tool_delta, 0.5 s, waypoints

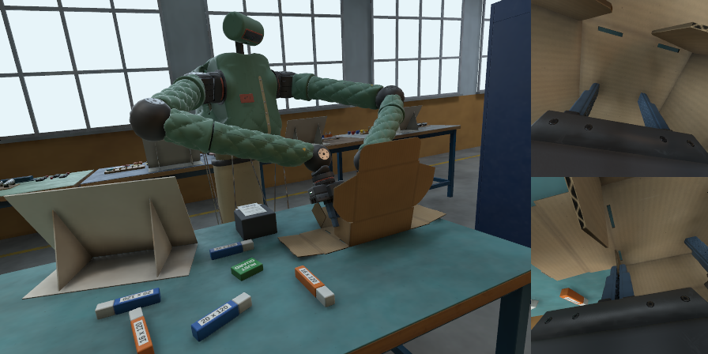R 185 344 804, 17 90 -40, 93 0 38, 3. L 309 388 883, 0 100 0, 36 0 -93, 70. Base. Camera 1203, -2 22 97, 100 10 0

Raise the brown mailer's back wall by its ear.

R506500506500502500501 L501500498500500499497 B500500500
